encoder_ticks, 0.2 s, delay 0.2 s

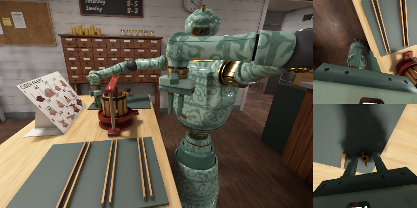R joints 91 56 -98 58 -112 90 -30, 552 -501 22, -1 0 -100, -10 99 0, 46. L joints 132 55 -110 119 -104 106 -121, 417 242 228, 0 0 -100, 53 -85 0, 22. Torso joints 296. Base. Camera 726 628 442, -48 -80 -36, -86 51 2
3082,2681,932,2709,768,3072,1706,46,3547,2672,801,3406,863,3258,673,22,296,0,0,2048

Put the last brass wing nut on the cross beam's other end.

3083,2681,931,2710,767,3072,1706,0,3547,2672,801,3406,863,3258,673,22,296,0,0,2048
